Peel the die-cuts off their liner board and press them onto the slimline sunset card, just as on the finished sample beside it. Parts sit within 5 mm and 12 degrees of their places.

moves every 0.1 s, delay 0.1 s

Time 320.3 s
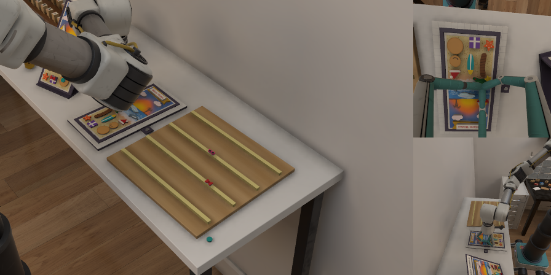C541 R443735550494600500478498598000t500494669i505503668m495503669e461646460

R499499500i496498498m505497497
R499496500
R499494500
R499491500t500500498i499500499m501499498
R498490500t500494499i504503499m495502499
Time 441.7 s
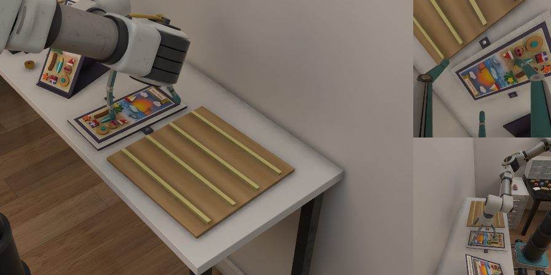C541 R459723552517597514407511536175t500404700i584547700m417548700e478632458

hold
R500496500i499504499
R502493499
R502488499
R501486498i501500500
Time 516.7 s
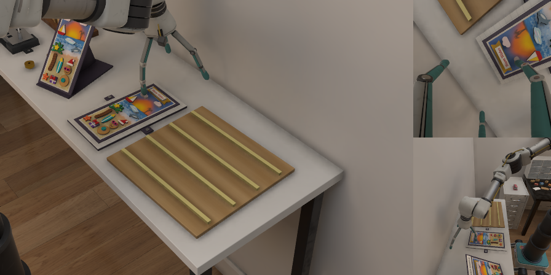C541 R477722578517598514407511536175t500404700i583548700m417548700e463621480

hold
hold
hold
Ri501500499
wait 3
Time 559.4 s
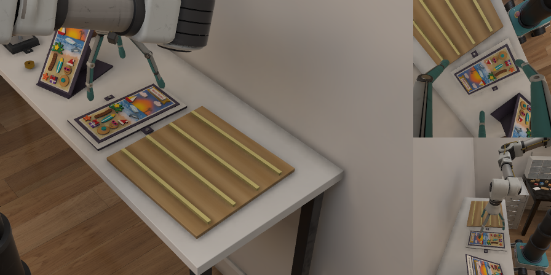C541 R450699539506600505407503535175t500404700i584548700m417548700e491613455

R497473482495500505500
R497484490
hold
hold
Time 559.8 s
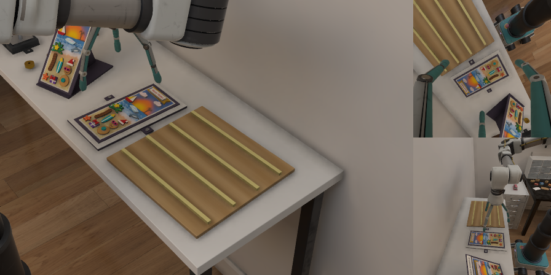C541 R450691533500600500406500535175t500404700i584548700m417548700e494610453

hold
hold
hold
hold
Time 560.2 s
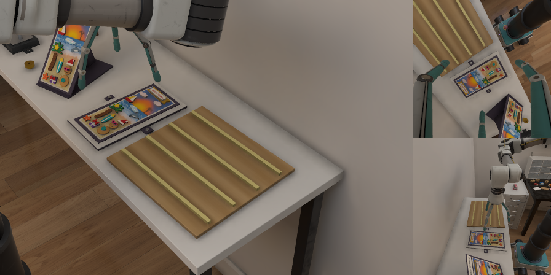C541 R449690533500600500406500535175t500404700i584548700m417548700e494610453

hold
hold
hold
hold
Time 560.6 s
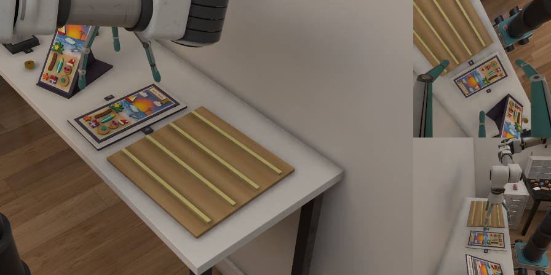C541 R449690533500600500406500535175t500404700i584548700m417548700e494610453

hold
hold
hold
hold
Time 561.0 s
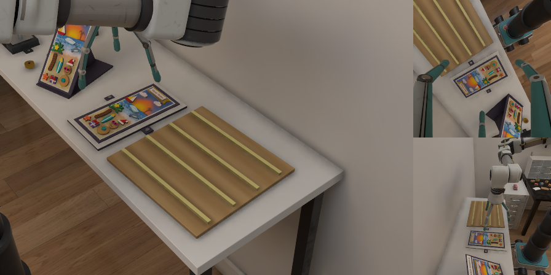C541 R449690533500600500406500535175t500404700i584548700m417548700e494610453

done
